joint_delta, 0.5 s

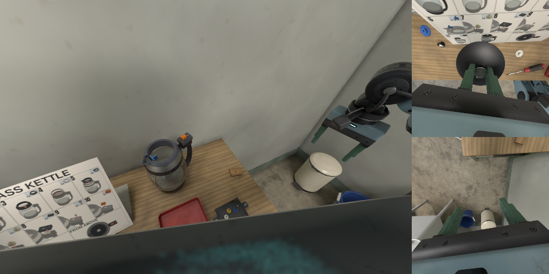R joints 93 85 -76 120 -86 99 97, 328 -430 300, 0 -1 -100, 87 49 -1, 80. L joints 83 124 -82 135 92 -82 17, 151 515 249, -1 1 -100, 10 -100 -1, 24. Torso joints 516. Base. Camera 93 -10 642, 69 -8 -72, -12 -99 0

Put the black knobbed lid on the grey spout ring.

R502502502501501501500500 L517240647522562363562477 T499 B500500500
